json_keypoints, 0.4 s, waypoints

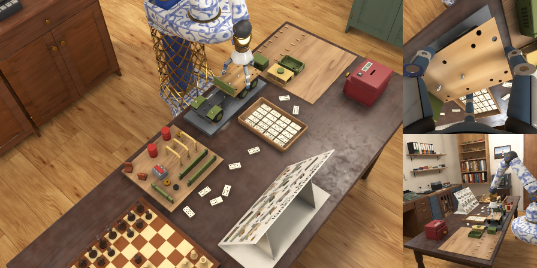R 411 -170 94, 0 -1 -100, 88 48 0, 134, tips 0 -77 147, 66 36 148, -64 36 147. Base. Camera 1174 -1209 1398, -42 42 -80, 76 65 -6
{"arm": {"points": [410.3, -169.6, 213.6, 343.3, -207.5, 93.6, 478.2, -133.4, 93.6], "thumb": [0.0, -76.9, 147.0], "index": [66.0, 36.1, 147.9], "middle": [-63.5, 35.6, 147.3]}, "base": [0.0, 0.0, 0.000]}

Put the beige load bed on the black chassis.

{"arm": {"points": [410.5, -169.8, 213.8, 339.8, -209.4, 93.8, 482.0, -131.5, 93.8], "thumb": [0.0, -82.5, 146.7], "index": [70.7, 40.8, 146.7], "middle": [-70.5, 39.8, 147.3]}, "base": [0.0, 0.2, 0.000]}
